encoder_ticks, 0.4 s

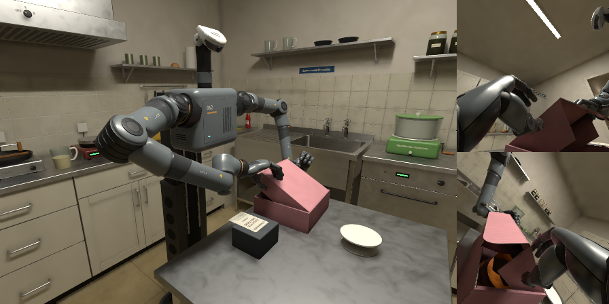R joints 47 78 -92 133 -72 -21 126, 361 2 164, 35 48 -80, 37 72 59, 45, tips 17 17 124, 27 80 124, 6 77 124, -15 77 121. L joints 35 84 -103 97 43 96 40, 380 283 161, 14 -98 -12, -47 4 -88, 37, tips 17 -20 124, 26 -74 125, 6 -73 124, -15 -73 121. Torso joints 771. Base. Camera 727 -779 512, -56 78 -26, 81 58 -1
2585,2930,1002,3562,1224,1809,3483,45,17,17,124,27,80,124,6,77,124,-15,77,121,2449,2998,871,3147,2533,3139,2506,37,17,-20,124,26,-74,125,6,-73,124,-15,-73,121,771,0,0,2048

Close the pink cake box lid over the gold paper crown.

2583,2930,1002,3563,1222,1808,3483,48,17,15,124,27,80,125,6,79,124,-15,79,121,2458,3079,894,3190,2463,3157,2435,12,17,-33,124,25,-60,125,6,-61,124,-14,-61,121,771,0,0,2048
